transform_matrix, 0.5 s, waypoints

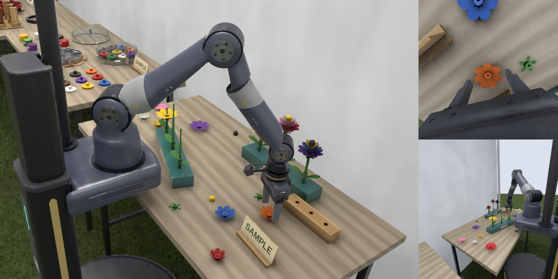R 418 -322 36, 0 0 -100, 35 94 0, 75. Base. Camera -359 -1013 876, 52 69 -51, 82 -57 6
matrix: -0.936 0.353 0.004 0.418 0.353 0.936 0.003 -0.322 -0.002 0.004 -1.000 0.036; gripper: 0.075
base: 0.000 0.000 0.000

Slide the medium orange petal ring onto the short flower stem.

matrix: -0.936 0.353 0.005 0.418 0.353 0.936 0.002 -0.322 -0.004 0.004 -1.000 0.024
base: 0.001 0.000 0.000
